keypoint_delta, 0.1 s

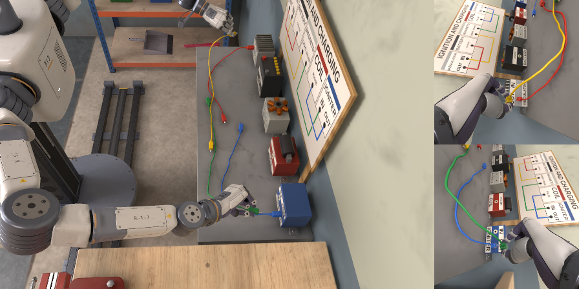R 124 839 373, 72 68 -10, 38 -27 89, 2, tips 10 33 125, 17 56 127, 7 45 62, -10 43 56, -22 41 51. L 85 834 1163, 68 71 16, -50 30 81, 2, tips 14 -36 124, 16 -61 126, 7 -45 62, -10 -42 56, -22 -42 51. Base. Camera 1741, 3 82 58, 100 -4 0

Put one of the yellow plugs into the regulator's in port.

R509515507510495525499500520t507524492i503477490m500499501r500500500l501499500 L509519492515493477503498481t502483493i503520492m500500500r500500500l500500500 B500500500
